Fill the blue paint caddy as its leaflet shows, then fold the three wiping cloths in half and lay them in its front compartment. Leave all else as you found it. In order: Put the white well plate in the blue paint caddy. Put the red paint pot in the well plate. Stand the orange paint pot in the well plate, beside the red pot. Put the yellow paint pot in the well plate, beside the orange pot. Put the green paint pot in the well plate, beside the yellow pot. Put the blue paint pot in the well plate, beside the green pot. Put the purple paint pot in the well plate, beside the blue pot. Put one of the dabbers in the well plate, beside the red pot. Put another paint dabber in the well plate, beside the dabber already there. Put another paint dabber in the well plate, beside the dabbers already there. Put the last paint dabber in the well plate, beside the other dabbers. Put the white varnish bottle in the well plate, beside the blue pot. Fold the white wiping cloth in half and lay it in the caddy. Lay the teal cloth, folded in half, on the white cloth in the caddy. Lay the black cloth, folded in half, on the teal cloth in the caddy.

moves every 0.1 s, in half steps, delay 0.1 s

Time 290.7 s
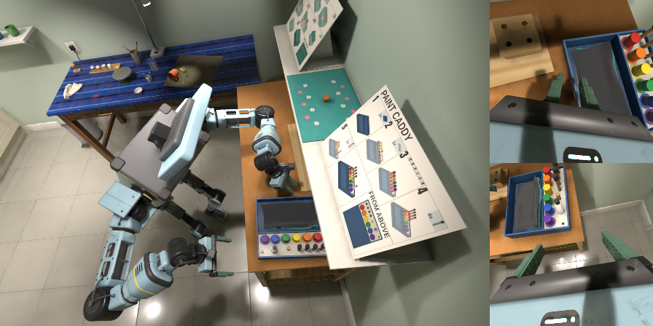C557 R459739301567574506509500400110e357717262 L528756377557578475460500408030e498729467

L525516430500498502496
L526526436500496502500
L529534440500496502500e494504438
L531542446500496502500
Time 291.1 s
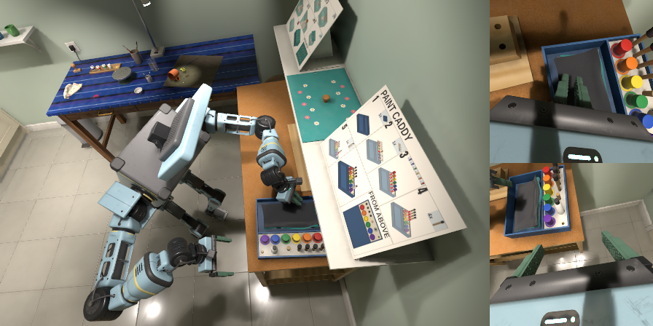C557 R459739301567574506509500400110e357717262 L533760362556579477462500408013e498730451

L534542447500496502500
L530542454501498504500
L531534456500498502500
L529522462
